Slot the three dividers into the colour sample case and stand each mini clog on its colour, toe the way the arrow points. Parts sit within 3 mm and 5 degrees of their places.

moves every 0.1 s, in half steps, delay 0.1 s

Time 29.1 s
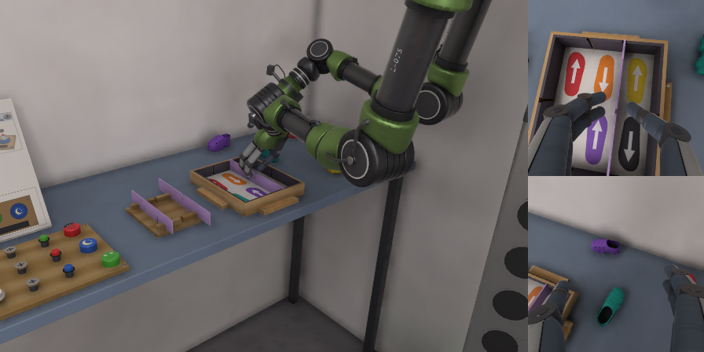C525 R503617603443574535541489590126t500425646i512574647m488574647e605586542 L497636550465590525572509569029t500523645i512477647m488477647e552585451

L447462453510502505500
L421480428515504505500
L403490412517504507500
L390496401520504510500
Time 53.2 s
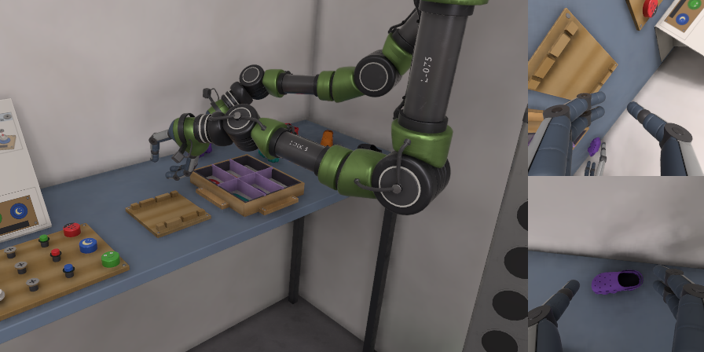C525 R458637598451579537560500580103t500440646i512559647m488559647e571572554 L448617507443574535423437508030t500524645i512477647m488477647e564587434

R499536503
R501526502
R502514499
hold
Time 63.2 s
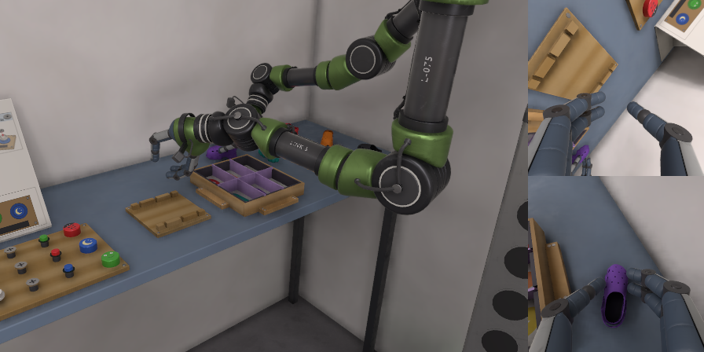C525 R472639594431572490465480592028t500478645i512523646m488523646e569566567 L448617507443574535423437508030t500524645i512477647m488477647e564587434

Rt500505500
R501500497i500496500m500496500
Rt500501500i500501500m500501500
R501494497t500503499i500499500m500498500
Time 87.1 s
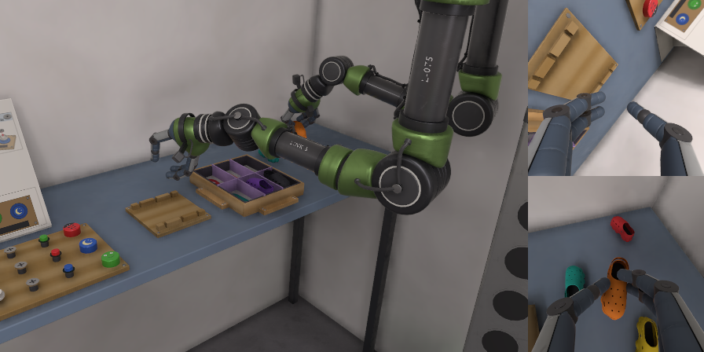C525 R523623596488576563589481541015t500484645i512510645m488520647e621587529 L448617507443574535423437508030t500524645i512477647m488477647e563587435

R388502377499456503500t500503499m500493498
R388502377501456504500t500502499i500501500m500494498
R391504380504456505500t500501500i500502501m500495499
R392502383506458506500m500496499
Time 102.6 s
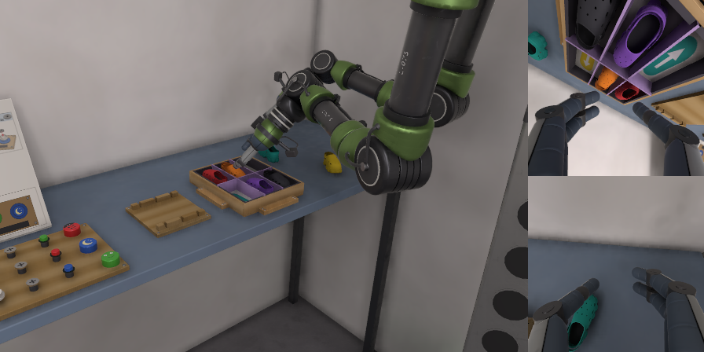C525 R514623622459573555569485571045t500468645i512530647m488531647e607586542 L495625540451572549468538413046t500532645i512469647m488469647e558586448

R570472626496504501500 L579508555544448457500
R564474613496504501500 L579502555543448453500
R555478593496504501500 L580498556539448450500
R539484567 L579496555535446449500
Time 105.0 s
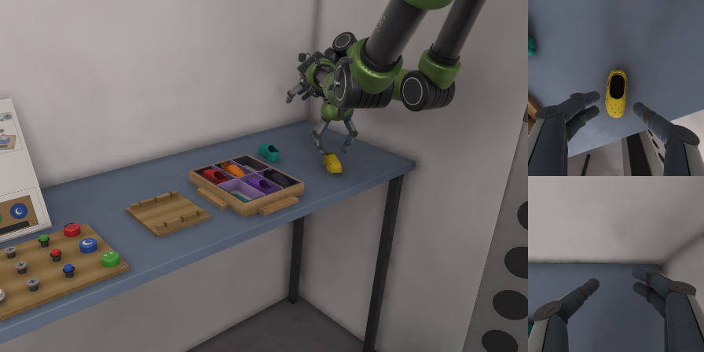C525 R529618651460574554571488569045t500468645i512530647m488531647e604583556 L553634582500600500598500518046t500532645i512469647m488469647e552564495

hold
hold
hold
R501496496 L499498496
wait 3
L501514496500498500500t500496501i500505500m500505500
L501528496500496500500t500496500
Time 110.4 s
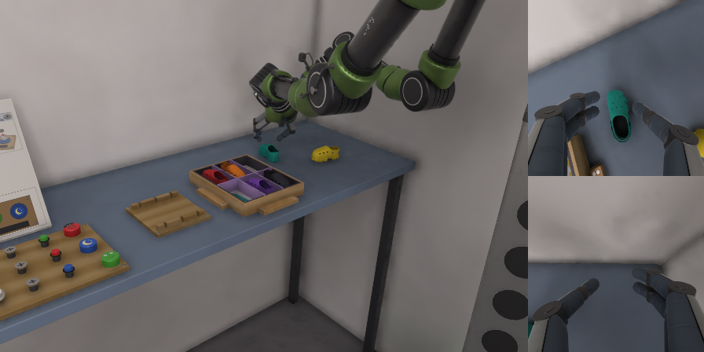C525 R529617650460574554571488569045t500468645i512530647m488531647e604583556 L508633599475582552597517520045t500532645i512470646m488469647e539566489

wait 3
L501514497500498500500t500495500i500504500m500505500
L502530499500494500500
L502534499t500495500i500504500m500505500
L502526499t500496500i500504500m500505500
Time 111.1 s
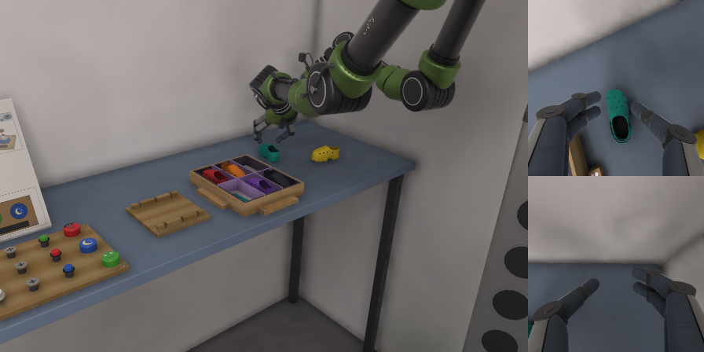C525 R529617650460574554571488569045t500468645i512530647m488531647e604583556 L508637599474582551596517522038t500528645i512473646m488473647e539565490

Lt500499500i500500501m500501500
Lt500496499i500503500m500503499
L501500496t500499500m500501500
Lt500496499i500503499m500503499
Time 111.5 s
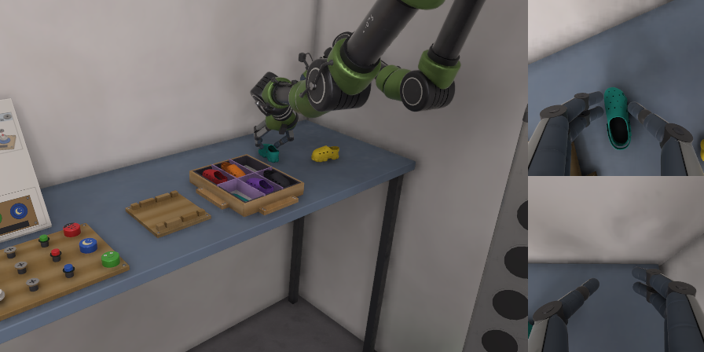C525 R529617650460574554571488569045t500468645i512530647m488531647e604583556 L508639600474582551596517523030t500524645i512476646m488477646e539565491

Lt500500501i500501500m500500501
Lt500496499i500503499m500503499
Lt500496501i500504501m500504501
Lm500504500
L501500497t500497501i500504501m500504501
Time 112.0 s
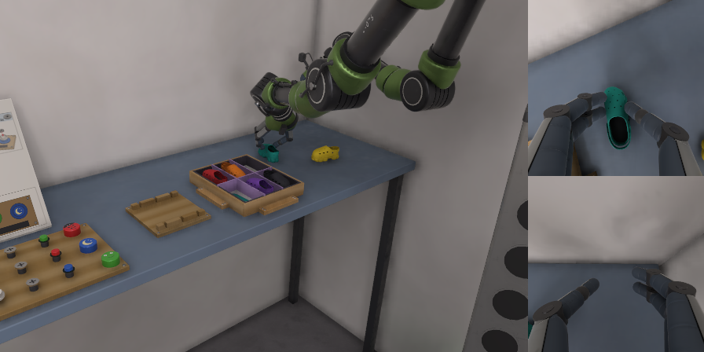C525 R529617650460574554571488569045t500468645i512530647m488531647e604583556 L508639600474582551596517523023t500520646i512480647m488480647e538565491

Lt500498499i500501499m500501499
L501496497t500495498i500503499m500504499
L501488497t500494497i500503498m500505498
L499474498501502502500i500504499m500506498
L495458498501504504500t500494498i500504499m500508498
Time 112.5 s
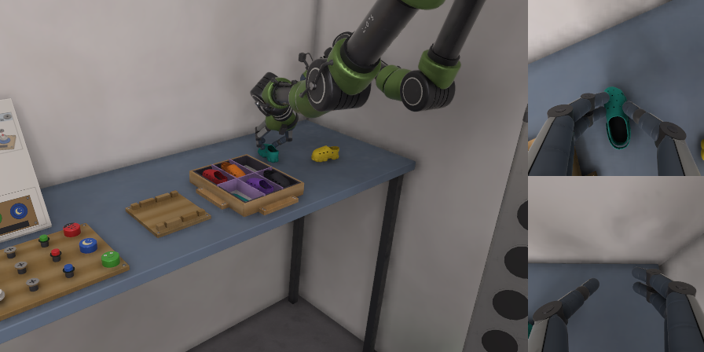C525 R529617650460574554571488569045t500468645i512530647m488531647e604583556 L508639600474582551596517523018t500517644i512484646m488480647e539565491

L484444502502514512500m500509497
L466434506502528525500
L449432512503546537500t500494498i500502499m500510497
L433434515502560548500
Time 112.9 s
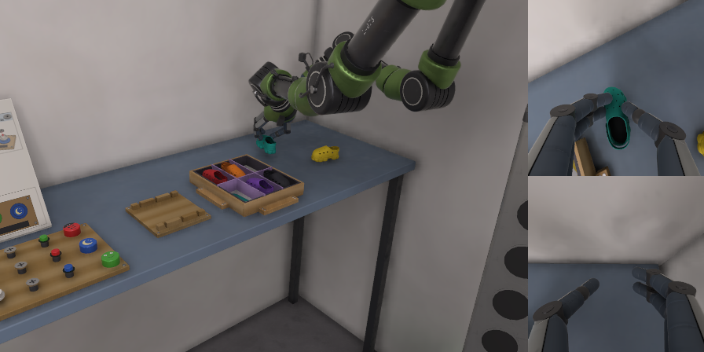C525 R529617650460574554571488569045t500468645i512530647m488531647e604583556 L504630601472579555596525513016t500516644i512487645m488480647e537565490

L429450515502572554500
L432470512501580555500t500493498
L438490505498582554500t500492498i500502500m500511497
L448502497493584551500t500491497i500503499m500512496
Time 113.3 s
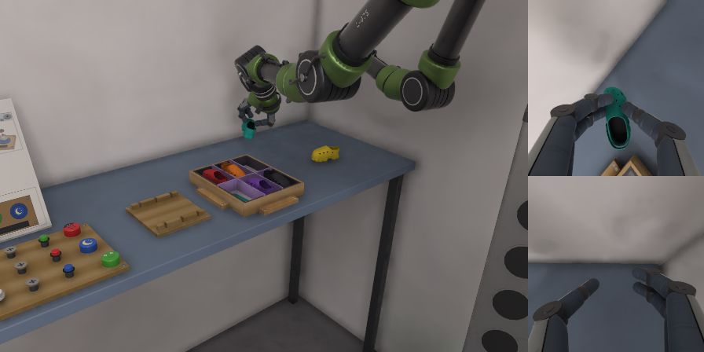C525 R529617650460574554571488569045t500468645i512530647m488531647e604583556 L492622604475570567581553475015t500516644i512488644m488480647e531558495

L457504488490584548500m500513496
L466498476486586543500
L473490465484586538500t500493498i500500501m500511497
L479486452481584535500t500494498i500499501
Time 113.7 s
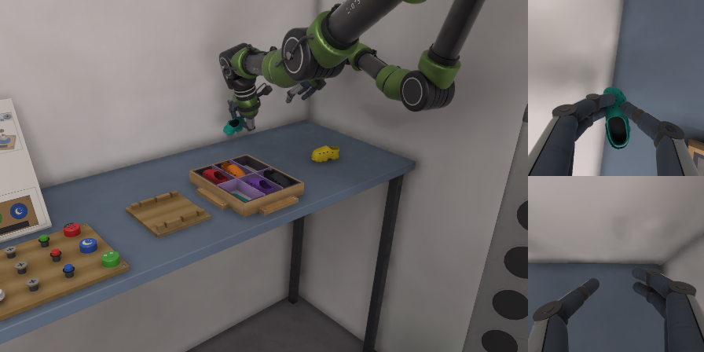C525 R529617650460574554571488569045t500468645i512530647m488531647e604583556 L485623602491569572541568440013t500515644i512490643m488480647e524549500

L485484441477584530500t500495499i500498501m500510497
L491484429473582527500t500497499i500498501m500509497
L496484417469580522500t500498500i500497501m500508498
L500488404468578518500t500499500i500497501m500507498
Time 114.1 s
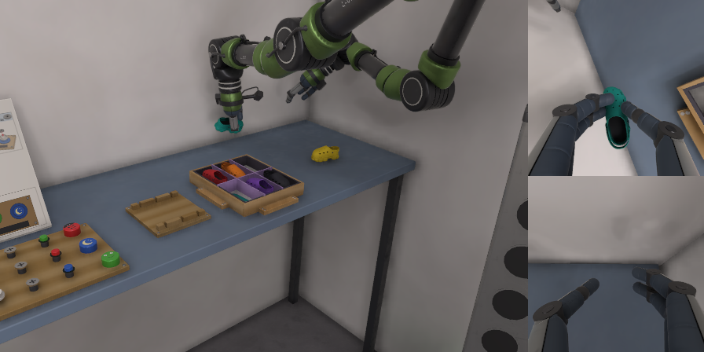C525 R529617650460574554571488569045t500468645i512530647m488531647e604583556 L483620592512578561494562422015t500516645i512488645m488480647e522548500

L502490393465578515500i500497501m500506498
L505492383461576510500t500499500i500497501
L510496373457572505500i500497501m500504499
L512500368456568501500
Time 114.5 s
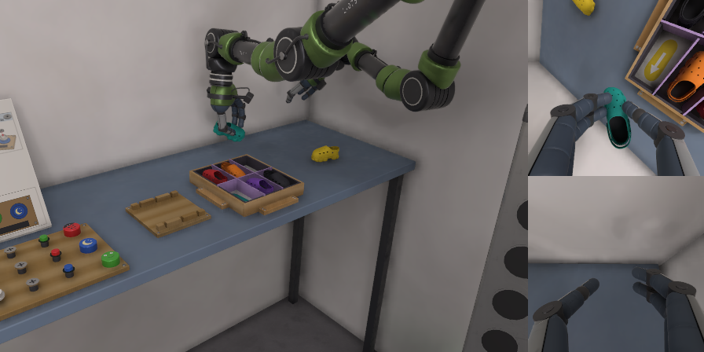C525 R529617650460574554571488569045t500468645i512530647m488531647e604583556 L483619574527590534453543423018t500518646i512485646m488481647e523554495

L516504360454566497500t500499499m500503499
L519508357451564494500i500499500
L523512356449558488500
L523514358450552486500t500496499i500501500m500505499
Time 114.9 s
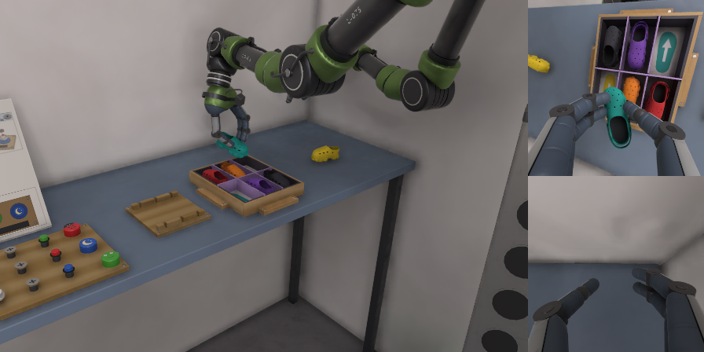C525 R529617650460574554571488569045t500468645i512530647m488531647e604583556 L486620550535594496426525437019t500518646i512484646m488481647e527561490

L523516373454544485500t500492498i500504499m500507498
L520516395461536486500t500489496i500506498m500510497
L515516424471526489500t500491497m500509497
L510520452480516492500t500494498i500501500m500508498
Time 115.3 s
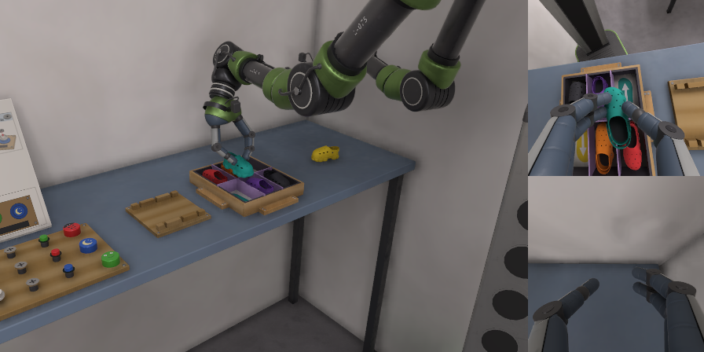C525 R529617650460574554571488569045t500468645i512530647m488531647e604583556 L489623528537585464414517452014t500516645i512488645m488481647e531567484

L508520474t500497499i500498500m500507498
Lt500499500i500497501m500506498
Li500497501
Lt500499500m500505499
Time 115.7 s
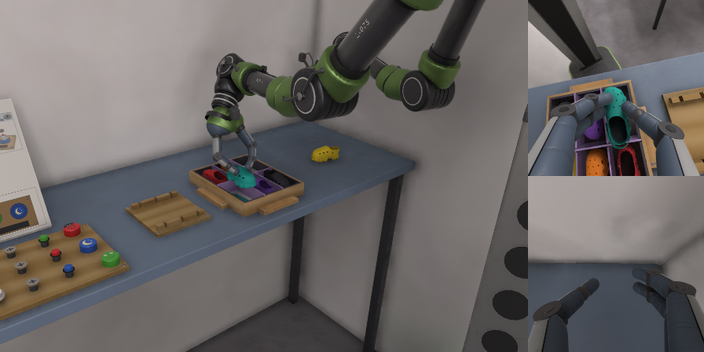C525 R529617650460574554571488569045t500468645i512530647m488531647e604583556 L490626524538582456412516455016t500517645i512486645m488481647e531567484

Li500498501
Lm500504499
Lt500499500
Li500499500
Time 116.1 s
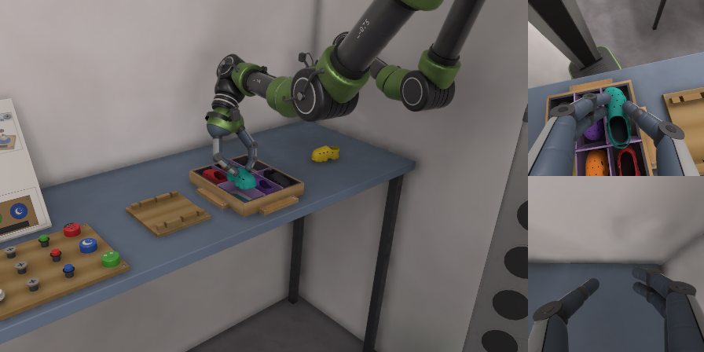C525 R529617650460574554571488569045t500468645i512530647m488531647e604583556 L490626524537582456412516455018t500517646i512485646m488481647e532567484

Lm500503499
Li500499500
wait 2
L501512497498500501500
L503528497496500501500
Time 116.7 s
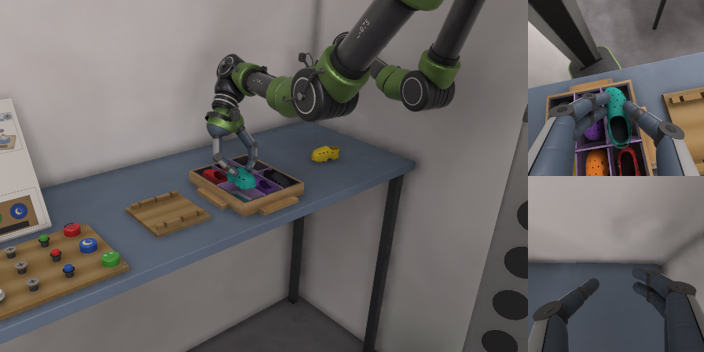C525 R529617650460574554571488569045t500468645i512530647m488531647e604583556 L490626524537582456412516455019t500518646i512484646m488481647e531567484

L503542497
L503548497
L501544497500500500500
L501534497
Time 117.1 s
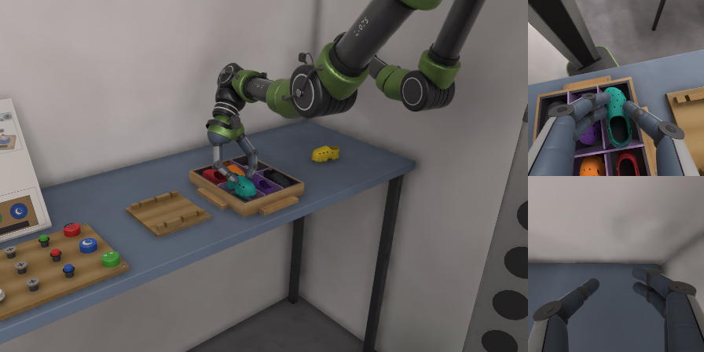C525 R529617650460574554571488569045t500468645i512530647m488531647e604583556 L491633524537581455412515455019t500518646i512483646m488481647e530565486

L501522497
L501514496
hold
hold
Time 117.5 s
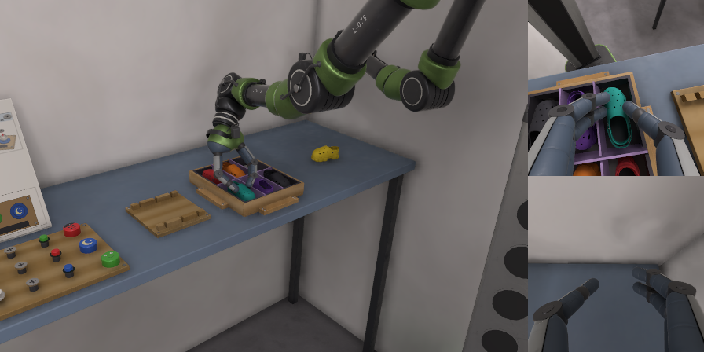C525 R529617650460574554571488569045t500468645i512530647m488531647e604583556 L491637524537581455412515455019t500518646i512483646m488481647e530564487

hold
L501500497t500499499m500502499
L501502497t500499500m500501500
L501498497t500501500i500499500m500499500
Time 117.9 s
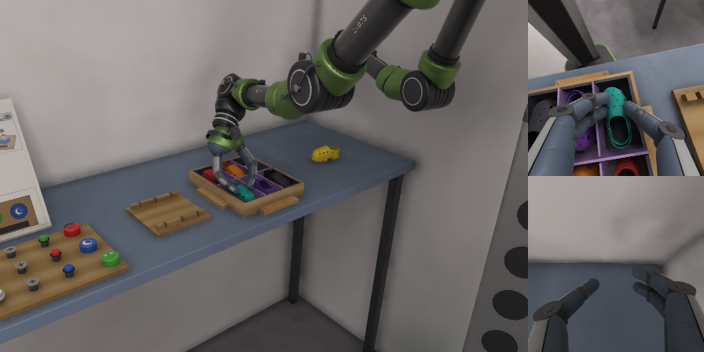C525 R529617650460574554571488569045t500468645i512530647m488531647e604583556 L490638524537581455412515455019t500518646i512483646m488481647e530564487

L501494497t500503500i500497500m500498500
L501488497t500504500i500496500m500497500
L501480497t500505500i500495500m500495500
L501472497t500512500i500488500m500489500
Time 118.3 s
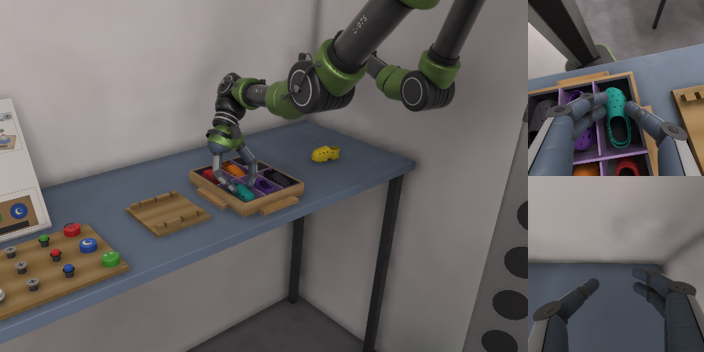C525 R529617650460574554571488569045t500468645i512530647m488531647e604583556 L490636524537581455412515455026t500522646i512480646m488478647e530565487

L501468496i500490500m500491499
L501476496
Li500497500
hold
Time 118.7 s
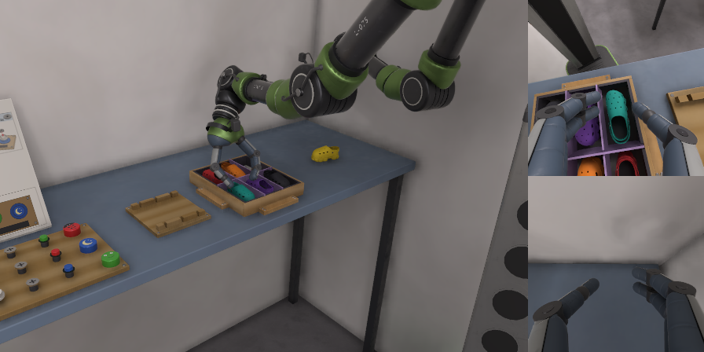C525 R529617650460574554571488569045t500468645i512530647m488531647e604583556 L490632524537581455412515455045t500532646i512470646m488469646e531566485

hold
hold
Lm500501500
R501490497e499492503 L501490497e497488503
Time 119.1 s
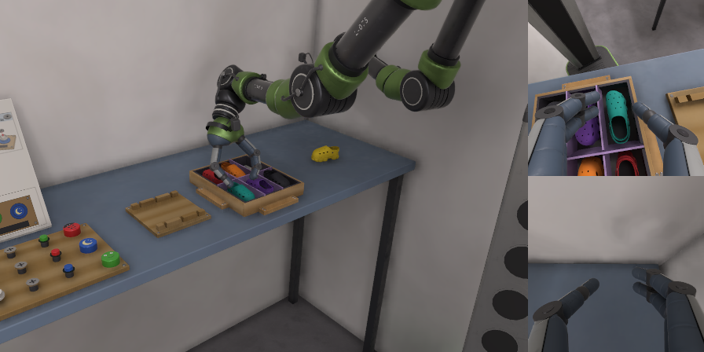C525 R529617650460574554571488569045t500468645i512530647m488531647e604583556 L490632524537581455412515455046t500532646i512470646m488469646e531566485

R501478497e499480503 L501478497e497476503
R501462497e499464503 L501464497e497460503
R501448497e499452503 L501450497e497450503
R501436497e497446503 L503436497e499446503
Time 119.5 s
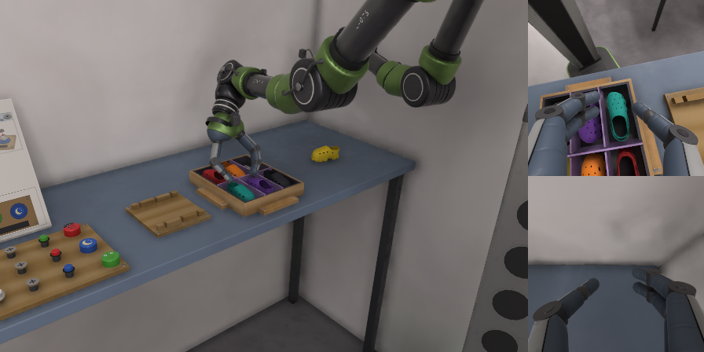C525 R529612650460574554571488569045t500468645i512530647m488531647e604578556 L490627524537581455412515455046t500532646i512470646m488470646e531561485

R501432497e497444503 L501432497e498444501
R501436497e497444503 L501436497e499444503
R501440497e499446503 L501442497e497442503
R501444497e499446503 L501446497e497442503
